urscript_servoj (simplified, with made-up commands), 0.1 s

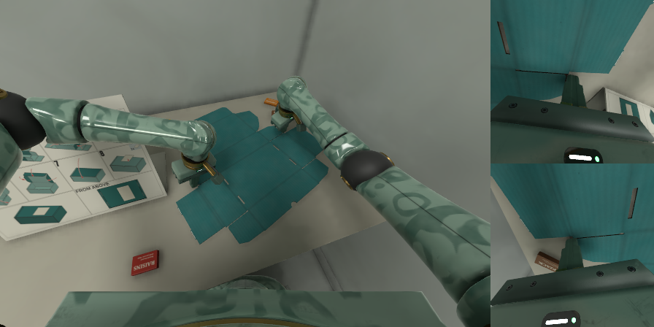R joints 69 7 -41 54 59 -106 24, 690 -159 17, 28 -10 -96, -57 79 -25, 0. L joints 100 30 -111 109 113 -103 151, 437 168 15, -5 27 -96, -60 76 25, 0. Torso joints 243. Base. Head 0 54. Camera 180 0 487, 58 0 -81, 0 -100 0
right: servoj([1.2075, 0.1158, -0.7159, 0.9506, 1.0250, -1.8587, 0.4172])
right: rq_move(255)
left: servoj([1.7447, 0.5171, -1.9447, 1.9058, 1.9750, -1.8057, 2.6401])
left: rq_move(255)
set_torso([0.243])
set_base([0.000, 0.000, 0.0000])
set_head([-0.0006, 0.9512])

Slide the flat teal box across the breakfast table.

right: servoj([1.1933, 0.1284, -0.7108, 0.9812, 1.0316, -1.8771, 0.4326])
left: servoj([1.7446, 0.5172, -1.9469, 1.9160, 1.9718, -1.8051, 2.6462])
